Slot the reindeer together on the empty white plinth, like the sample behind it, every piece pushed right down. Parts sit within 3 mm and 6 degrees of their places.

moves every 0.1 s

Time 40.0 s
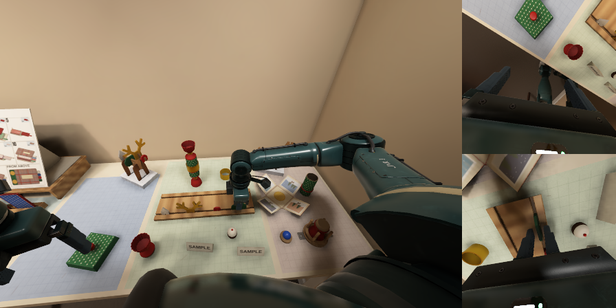C539 R507632336500600500508500400017e580561327 L413590276500600500592500540110e368544216 E476539

hold
hold
hold
hold
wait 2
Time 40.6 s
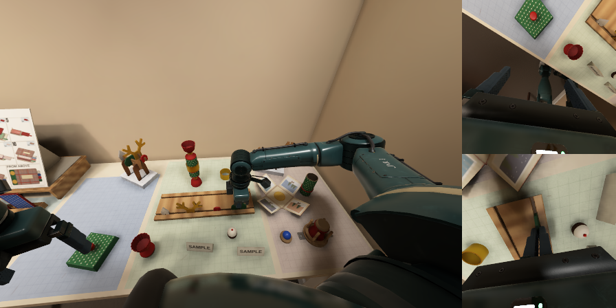C539 R507632336500600500508500400005e580561327 L413590276500600500592500540110e368544216 E476539

R500492500
R501482501
R503469504500496500500
R506461510500491500500
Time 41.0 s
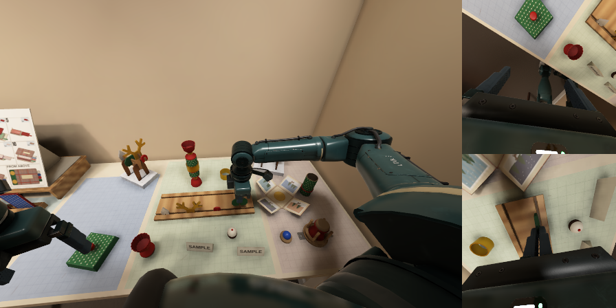C539 R508622337499600500512500401004e582558328 L413590276500600500592500540110e368544216 E476539

R512464519500486500500
R518471527500483500500
R521479531500481500500
R522485533500481500500
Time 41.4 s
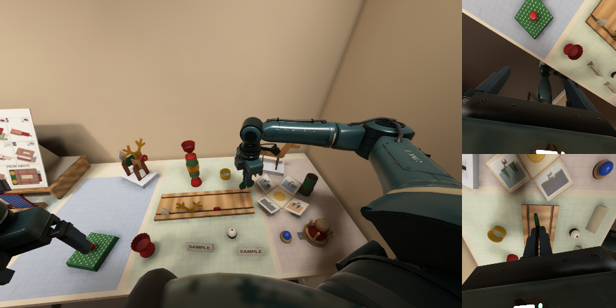C539 R516611348499600500537500407004e587552326 L413590276500600500592500540110e368544216 E476539

R522489533500481499500
R521490533501481500500
R521491532501481500500
R522491531500481500500e503492499
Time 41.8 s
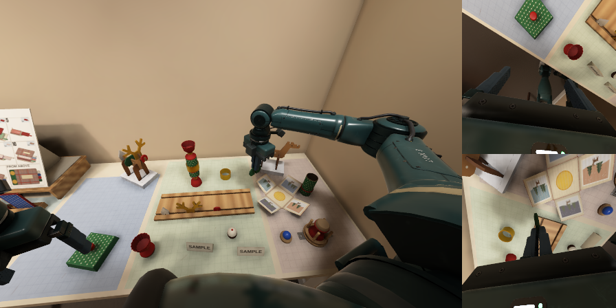C539 R525606362500600500561500421004e590549325 L413590276500600500592500540110e368544216 E476539

R521491531500481500500
R521491531501481500500
R521491532501481500500
R522491533501481500500
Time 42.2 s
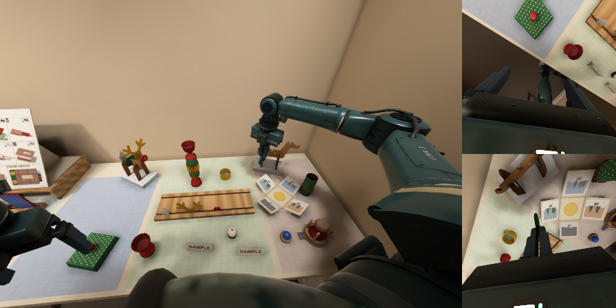C539 R533603374500600500578500438004e590547325 L413590276500600500592500540110e368544216 E476539

R522491533500481500500
R523490534501481499500
R524491536501482499500
R523494535501483500500
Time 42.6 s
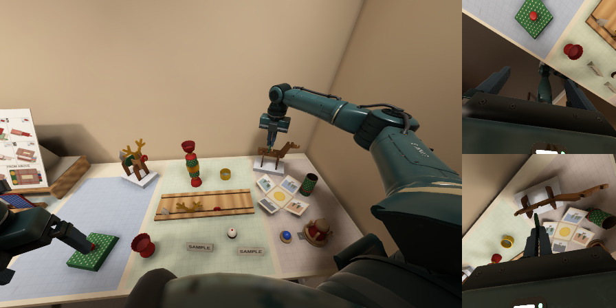C539 R544599391500600500593500464004e586546327 L413590276500600500592500540110e368544216 E476539

R517501526500488500500
R510506515501493500500
R504506506
hold
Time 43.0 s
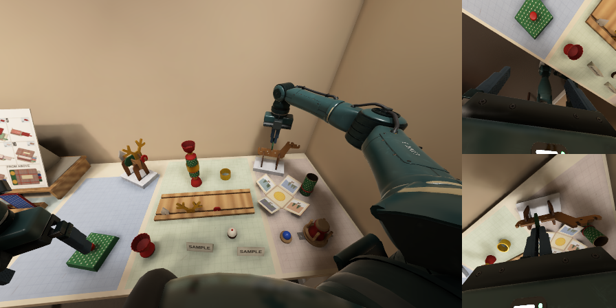C539 R548600397500600500596500473004e582546329 L413590276500600500592500540110e368544216 E476539

hold
R500500500
hold
R501503499
R501506498499500499500
R501507499
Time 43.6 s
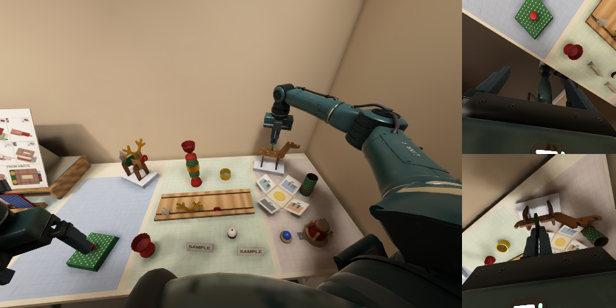C539 R548602396500600500596500473004e582547329 L413590276500600500592500540110e368544216 E476539

R501506500500500500500
R500505500
R500506500
R500509500
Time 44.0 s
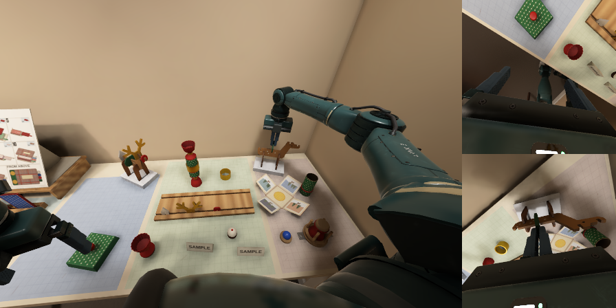C539 R549604396500600500596500473004e582548329 L413590276500600500592500540110e368544216 E476539

R500511500
R500512500e499500501
R500512500e499500501
R499509500e500503499
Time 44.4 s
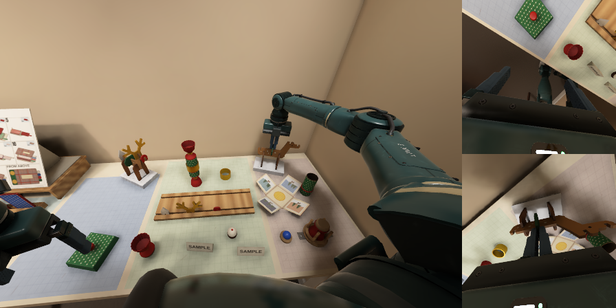C539 R549609396500600500596500473004e581548329 L413590276500600500592500540110e368544216 E476539

R500507500
R500503500
hold
hold
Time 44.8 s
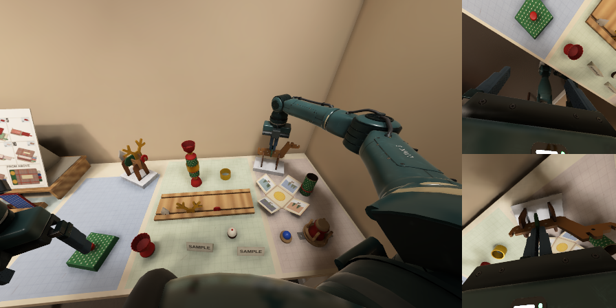C539 R548610396500600500596500473004e581549329 L413590276500600500592500540110e368544217 E476539

hold
R500501500500500500516
hold
hold
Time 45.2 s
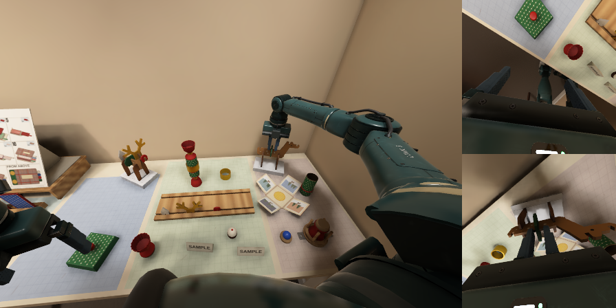C539 R548611396500600500596500473019e581549329 L413590276500600500592500540110e368544216 E476539

hold
R500496500
R500488500
R492483494500502500500
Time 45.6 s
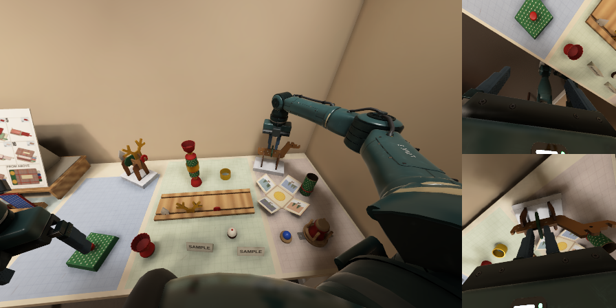C539 R548607396500600500596500473020e582549329 L413590276500600500592500540110e368544216 E476539

R480484483500506500500
R469490474500509500500
R464496469499511500500
R460502466499512500500e501499499
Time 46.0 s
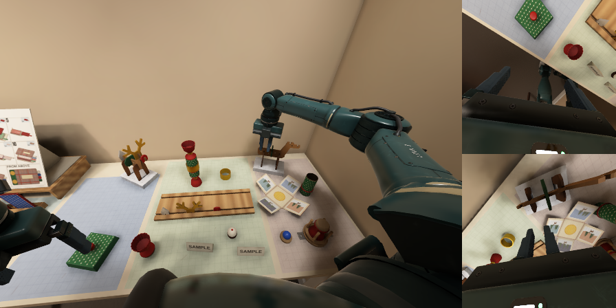C539 R535604385500600500592500460020e584548328 L413590276500600500592500540110e368544216 E476539

R460504465499513500500
R459504466500514500500
R459505467500514500500
R459505468499515501500
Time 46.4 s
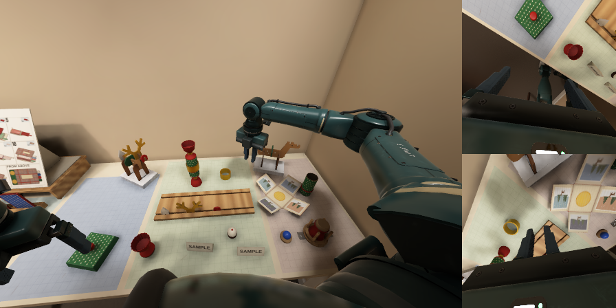C539 R517606370501600500582500442020e581548329 L413590276500600500592500540110e368544217 E476539

R458505469499515501500
R457505470500515500500e477501508
R456505471500516500500
R455504473500516500500
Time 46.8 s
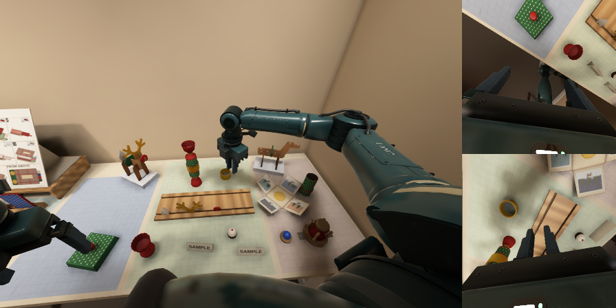C539 R499608357500600500566500425020e571550333 L413590276500600500592500540110e368544217 E476539

R455505474499516500500
R454505476500516500500
R453505477500515500500
R452505478500515500500
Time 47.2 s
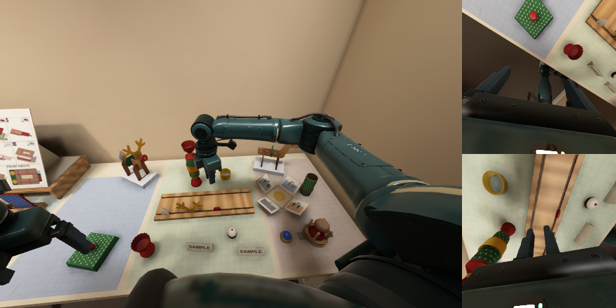C539 R479610347500600500548500412020e555553335 L413590276500600500592500540110e368544217 E476539

R452505479500515500500e455502499
R452505481500514501500
R451504482500514501500
R451506482500514500500
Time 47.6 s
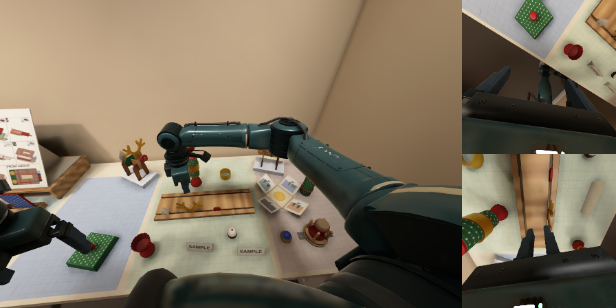C539 R458612338500600499528499404020e535554333 L413590276500600500592500540110e368544217 E476539

R452508482500513500500
R455513483501512501500
R461519485501511501500
R473522489500508500500
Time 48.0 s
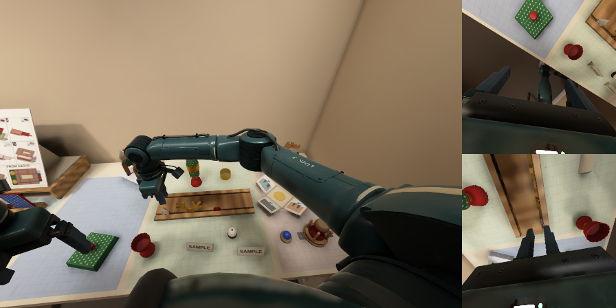C539 R440619331500600500511500401020e516558326 L413590276500600500592500540110e368544217 E476539

R486520495500505500500
R495514499
hold
hold
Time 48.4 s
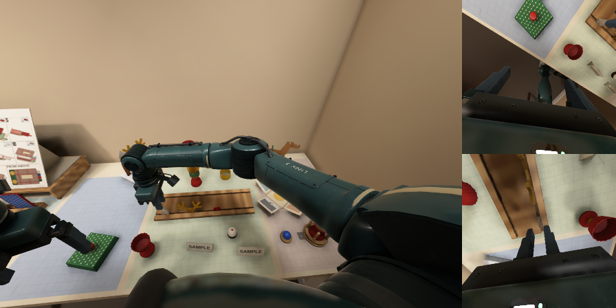C539 R437623331500600500507500400020e511561322 L413590276500600500592500540110e368544216 E476539

hold
R501508499e501500500
R501515498
R501518499
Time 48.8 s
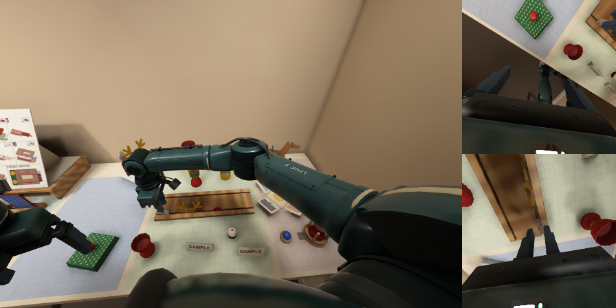C539 R438628330500600500508500400020e512562322 L413590276500600500592500540110e368544216 E476539

R500517500
R500513500
R500508500
R500503500
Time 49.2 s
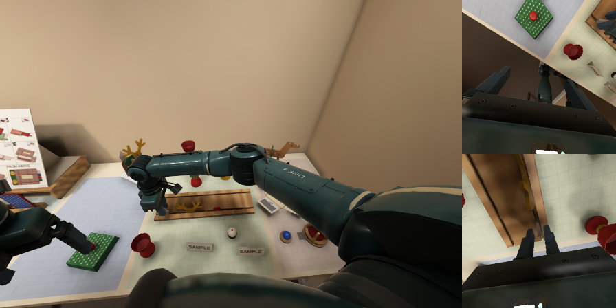C539 R438633330500600500508500400020e511565321 L413590276500600500592500540110e368544216 E476539

R500501500
R500500500500500500480
hold
R500501500
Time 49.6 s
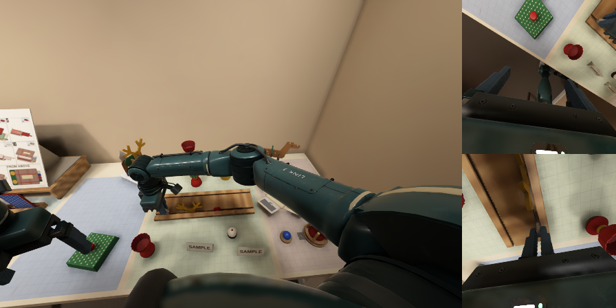C539 R438633330500600500508500400005e511565321 L413590276500600500592500540110e368544216 E476539

hold
hold
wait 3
R500492500
R500481501500501500500
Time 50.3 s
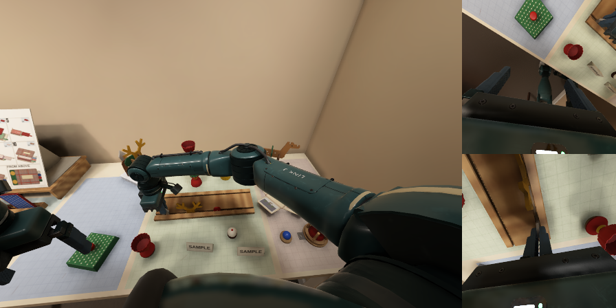C539 R438632330500600500508500400005e511564321 L413590276500600500592500540110e368544216 E476539

R501467501500504500500
R503457502500509500500
R508452506500514500500e511476512
R515453511500517500500e516475514
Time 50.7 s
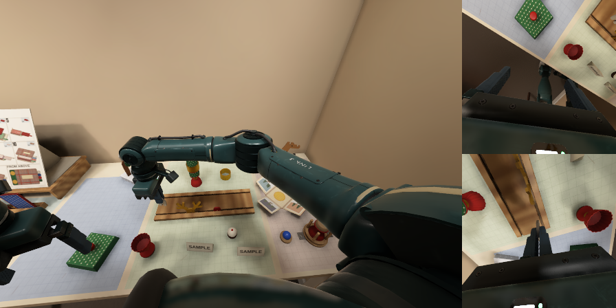C539 R439615332500600500495500400004e514557325 L413590276500600500592500540110e368544216 E476539

R522459516500518500500
R528467519499519500500
R532477522499519499500
R534485525500519499500
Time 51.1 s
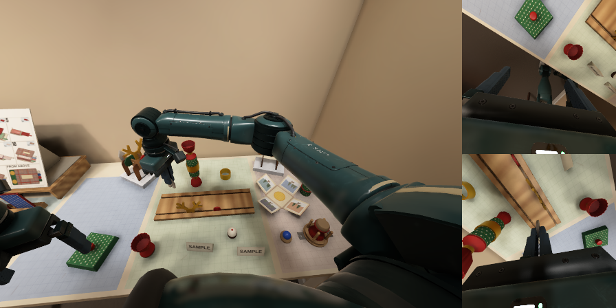C539 R451600339500600500468500405004e525550331 L413590276500600500592500540110e368544216 E476539

R535491525500519500500
R535495525500519500500
R535499525500518499500e529497506
R534500525500518499500
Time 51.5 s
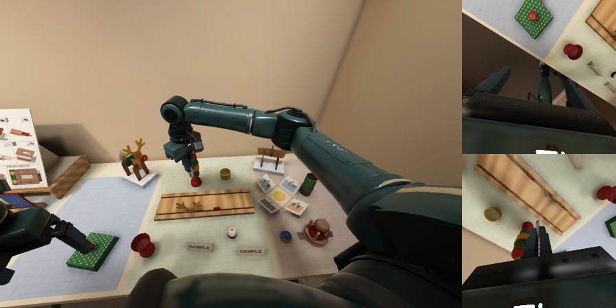C539 R466597350500600500443500418004e539549334 L413590276500600500592500540110e368544216 E476539

R534500524500519500500
R534501524500519500500
R534501524500519500500
R534500524500519500500
